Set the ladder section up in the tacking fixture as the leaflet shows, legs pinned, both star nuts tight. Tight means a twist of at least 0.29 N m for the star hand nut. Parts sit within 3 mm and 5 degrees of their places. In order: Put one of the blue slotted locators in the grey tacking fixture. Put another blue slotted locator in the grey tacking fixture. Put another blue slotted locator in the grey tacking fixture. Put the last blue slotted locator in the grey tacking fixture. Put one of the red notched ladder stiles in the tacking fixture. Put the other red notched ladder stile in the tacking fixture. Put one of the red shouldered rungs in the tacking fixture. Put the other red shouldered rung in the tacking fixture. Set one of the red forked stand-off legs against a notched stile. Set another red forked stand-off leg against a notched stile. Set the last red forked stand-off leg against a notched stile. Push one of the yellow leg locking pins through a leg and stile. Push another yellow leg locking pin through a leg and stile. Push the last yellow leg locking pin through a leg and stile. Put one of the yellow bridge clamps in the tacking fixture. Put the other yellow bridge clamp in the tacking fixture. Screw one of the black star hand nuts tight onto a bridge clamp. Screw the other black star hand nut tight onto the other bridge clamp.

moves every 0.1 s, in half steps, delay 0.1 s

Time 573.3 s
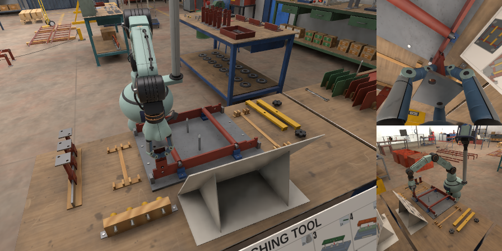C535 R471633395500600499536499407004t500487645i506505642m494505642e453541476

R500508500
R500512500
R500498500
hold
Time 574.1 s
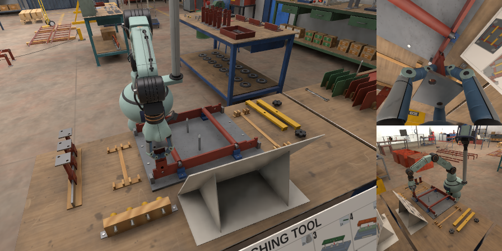C535 R471633395500600499536499407004t500487645i506505642m494505642e453541476

hold
R500496500
R500494500
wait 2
R500496500
hold
R500502500
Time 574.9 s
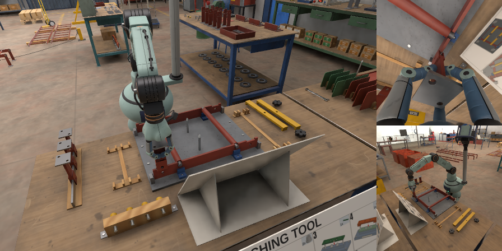C535 R471633395500600499536499407004t500487645i506505642m494505642e453541476

R500508500
R501508502
R501512502
R500498500
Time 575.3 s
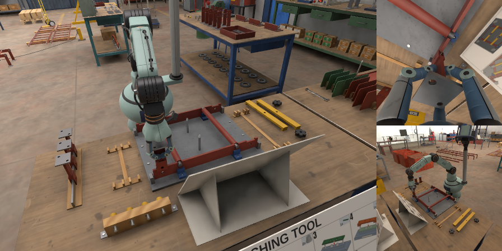C535 R471633395500600499536499407003t500487645i506505642m494505642e453541476

hold
hold
hold
hold
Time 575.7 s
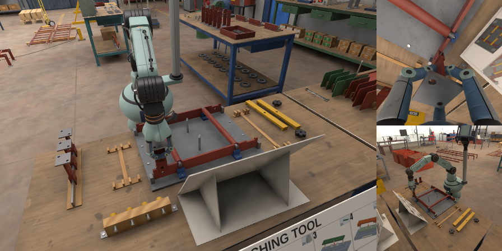C535 R471633395500600499536499407004t500487645i506505642m494505642e453542476

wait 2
R501496502
R501494502
R501494502502498499500
R499494502
hold
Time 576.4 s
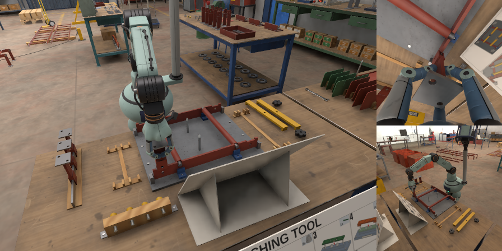C535 R471633395500600500537500407004t500487645i506505642m494505642e453541476

R501498502
R500502500
R500506500
R500508500
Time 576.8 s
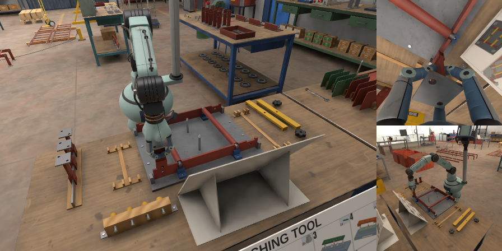C535 R471633395500600500537500407004t500487645i506505642m494505642e453541476

R501512502
R500498500
hold
hold
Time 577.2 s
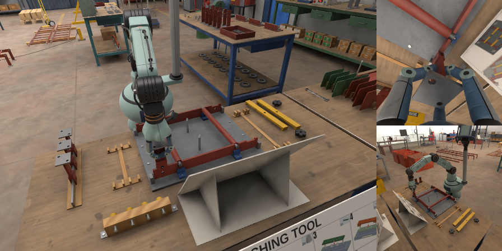C535 R471633395500600500537500407004t500487645i506505642m494505642e453542476

hold
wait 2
R501490502
R501482502
R500476500
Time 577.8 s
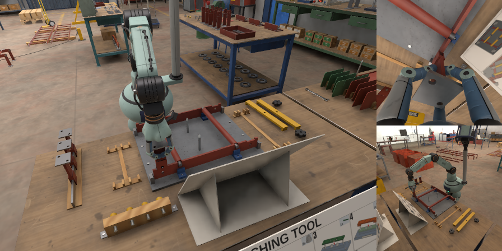C535 R471633395500600500537500407004t500487645i506505642m493505642e453541476

R500478500
R500486500
hold
hold
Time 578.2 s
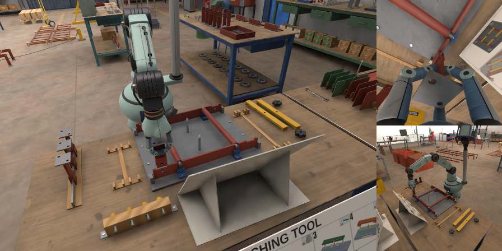C535 R471629395500600500537500407004t500487645i506505642m494505642e452540476

hold
R500502500
R499506498498502501500
R499508498
R500508500
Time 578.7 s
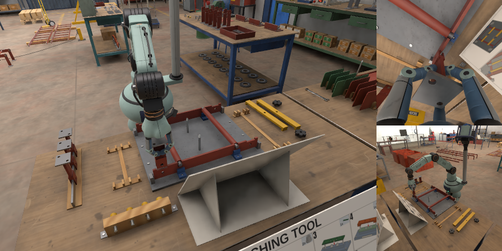C535 R471630395500600500536500407004t500487645i506505642m494505642e453541476

R500508500
R500508500
R499508502
R499508502
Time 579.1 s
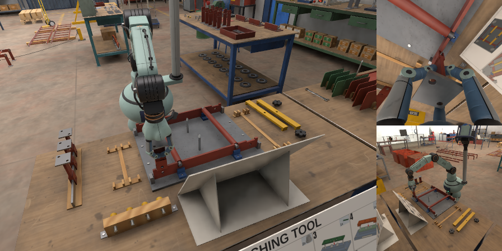C535 R471632395500600499536500407004t500487645i506505642m494505642e453541476

R500506500
R500498500
hold
hold
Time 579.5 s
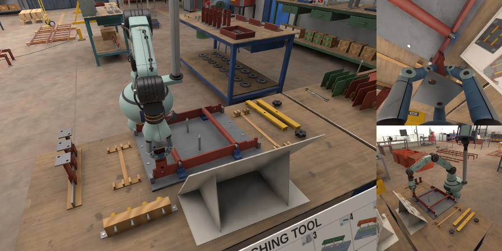C535 R471633395500600500536500407004t500487645i506505642m494505642e453541476

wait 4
R500496500
R500494500
hold
R502494499
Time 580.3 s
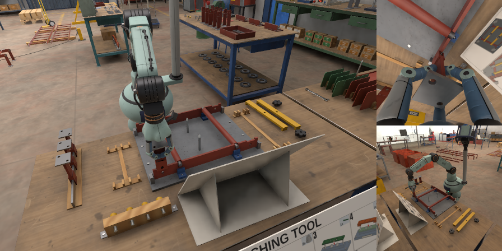C535 R471633395500600500536500407004t500487645i506505642m494505642e453541476

hold
hold
R500500500
R500506500
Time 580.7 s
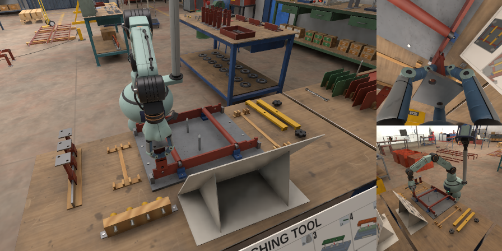C535 R471632395500600499536500407004t500487645i506505642m494505642e453541476

R500508500
R501510502
R501514502502500501500
R500498500500500500500
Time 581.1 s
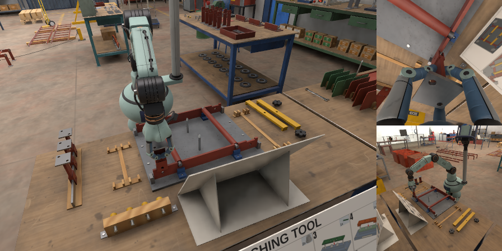C535 R471633395500600499536499407003t500487645i506505642m494505642e453542475

R500496500500500500500
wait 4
R501498502
R501496502
R501494502502498499500
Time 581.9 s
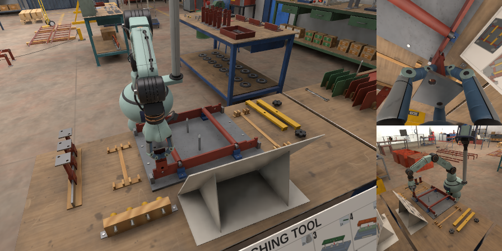C535 R471633395500600499536500407004t500487645i506505642m494505642e453542475

R499494504
R497496505
R499496504
R499498502
